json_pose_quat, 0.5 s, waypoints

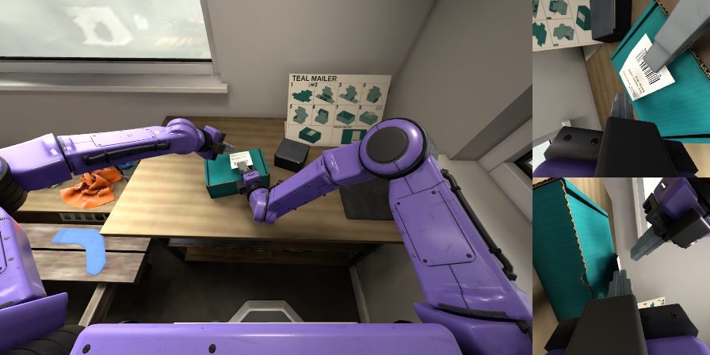R 578 85 121, 90 41 -16, 15 6 99, 0. L 643 133 148, 55 -44 -71, -57 42 -70, 0. Base. Head 0 52. Camera 126 0 636, 61 0 -79, 0 -100 0
{"right": {"position": [0.578, 0.085, 0.121], "rotation": [0.350, 0.413, 0.640, 0.545], "gripper": 0.000}, "left": {"position": [0.643, 0.133, 0.148], "rotation": [0.163, -0.412, 0.828, -0.344], "gripper": 0.000}, "base": [0.000, 0.000, 0.000], "head": [-0.001, 0.908]}

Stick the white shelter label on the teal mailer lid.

{"right": {"position": [0.574, 0.083, 0.107], "rotation": [0.345, 0.415, 0.647, 0.538]}, "left": {"position": [0.647, 0.109, 0.098], "rotation": [0.166, -0.419, 0.824, -0.343]}, "base": [-0.001, 0.000, 0.000]}
